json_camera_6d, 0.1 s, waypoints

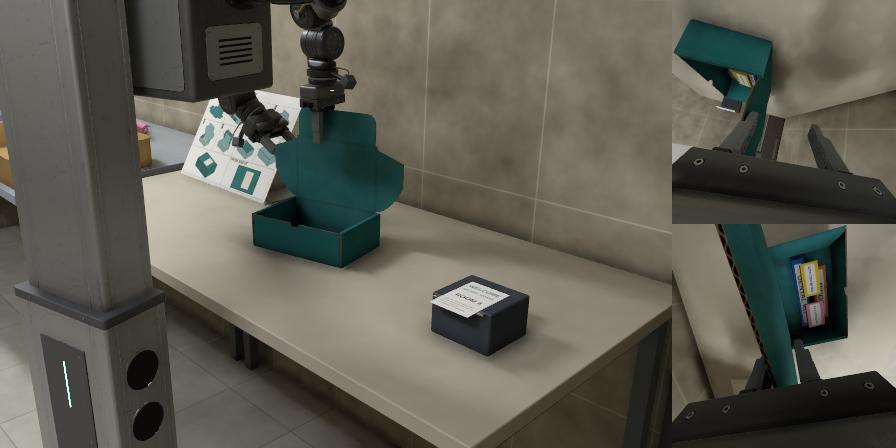R -29 -197 1571, 0 94 33, -56 28 -78, 28. L -111 -175 1702, 67 70 -25, 57 -26 78, 70. Base. Camera 1353, 0 -94 -34
{"right": {"position": [-0.029, -0.197, 1.571], "rotation": [0.830, 0.186, -0.527, -0.559, 0.277, -0.782], "gripper": 0.028}, "left": {"position": [-0.111, -0.175, 1.702], "rotation": [-0.480, 0.669, 0.567, 0.565, -0.258, 0.783], "gripper": 0.070}, "base": [0.000, 0.000, 0.000]}

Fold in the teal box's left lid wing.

{"right": {"position": [-0.029, -0.198, 1.572], "rotation": [0.829, 0.197, -0.523, -0.559, 0.279, -0.781], "gripper": 0.000}, "left": {"position": [-0.110, -0.175, 1.703], "rotation": [-0.481, 0.669, 0.567, 0.565, -0.258, 0.784], "gripper": 0.070}, "base": [0.000, 0.000, -0.001]}
